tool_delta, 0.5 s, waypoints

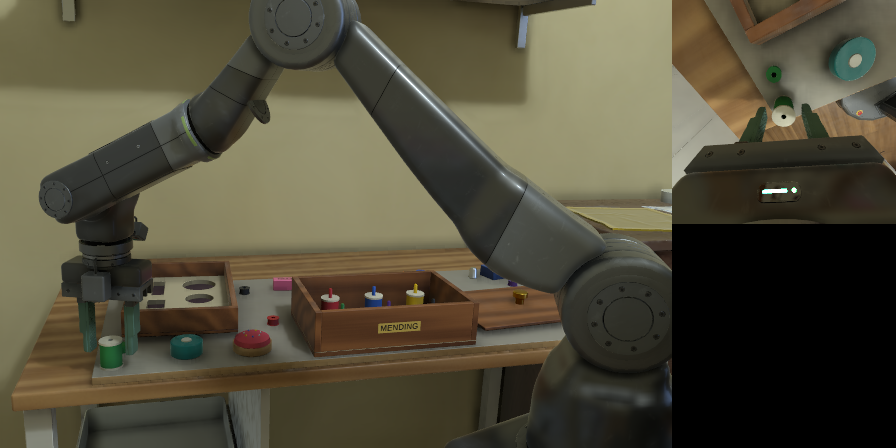R -304 374 832, 0 100 0, 100 0 -10, 50. Base. Camera 421, 1 22 98, 100 -4 0

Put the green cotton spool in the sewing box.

R500500509500500500500 B500500500
